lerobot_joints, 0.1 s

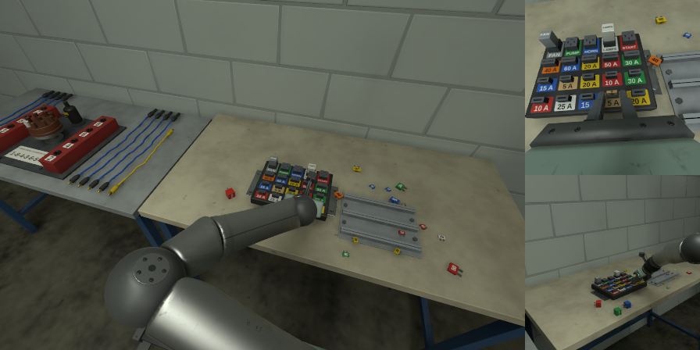R joints -89 70 -77 131 -52 -38 -67, 526 182 57, 71 0 -71, -1 -100 -1, 27. Torso joints 520. Base. Camera 10 173 689, 67 20 -71, 28 -96 0
{"j1.pos": -89.1, "j2.pos": 69.8, "j3.pos": -77.0, "j4.pos": 131.2, "j5.pos": -52.5, "j6.pos": -38.4, "j7.pos": -66.7, "grip.pos": 24, "t1.pos": 520.0, "forward.pos": 0.0, "left.pos": 0.0, "turn_left.pos": 0.0}

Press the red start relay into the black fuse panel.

{"j1.pos": -89.1, "j2.pos": 69.9, "j3.pos": -77.0, "j4.pos": 131.2, "j5.pos": -52.4, "j6.pos": -38.4, "j7.pos": -66.7, "grip.pos": 24, "t1.pos": 520.0, "forward.pos": 0.0, "left.pos": -0.1, "turn_left.pos": 0.0}
